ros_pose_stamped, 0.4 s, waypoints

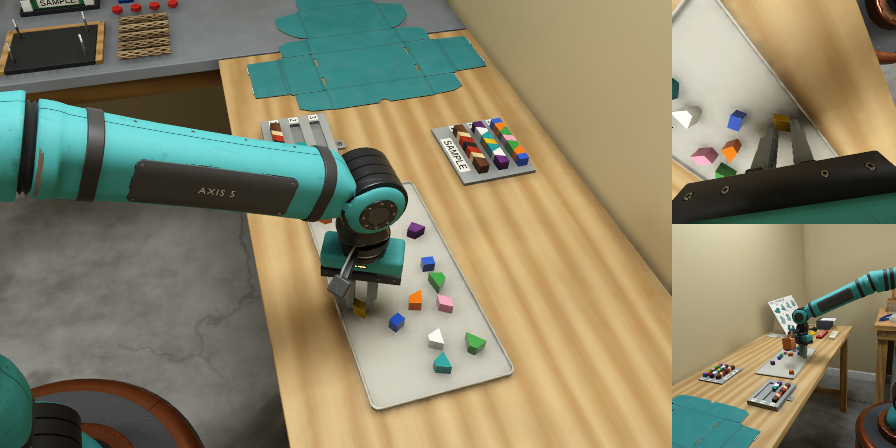R 563 -170 26, 0 0 -100, -70 71 0, 18. Camera 215 -580 758, 41 55 -73, 80 -60 0
pose: {position: {x: 0.5632, y: -0.1695, z: 0.0258}, orientation: {x: 0.379, y: -0.925, z: -0.002, w: 0.000}}
gripper: {position: 0.0181}

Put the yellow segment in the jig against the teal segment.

pose: {position: {x: 0.5654, y: -0.1631, z: 0.0559}, orientation: {x: 0.379, y: -0.925, z: -0.001, w: -0.001}}
gripper: {position: 0.0131}
